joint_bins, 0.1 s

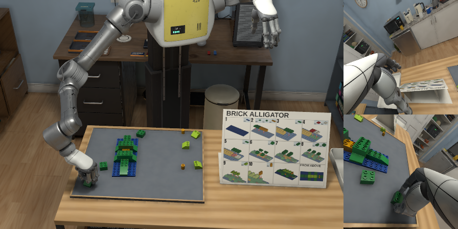R joints 9 52 -1 76 83 -69 -60, 535 -580 30, 0 0 -100, 70 71 0, 16, tips 15 28 134, 17 73 136, 7 47 80, -11 43 71. L joints 98 59 -61 126 79 -95 87, 578 96 552, 0 0 -100, -100 0 0, 104, tips 9 10 133, 25 -112 135, 6 -113 135, -11 -113 131. Torso joints 831. Base. Camera 1781 -711 1222, -76 29 -58, 36 93 1

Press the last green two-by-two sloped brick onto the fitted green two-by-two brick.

127 128 128 130 128 128 129 1 129 134 125 129 122 125 128 128 127 128 128 128 128 128 128 128 128 128 128 255 128 128 128 128 128 128 128 128 128 128 128 128 128 128 128 128
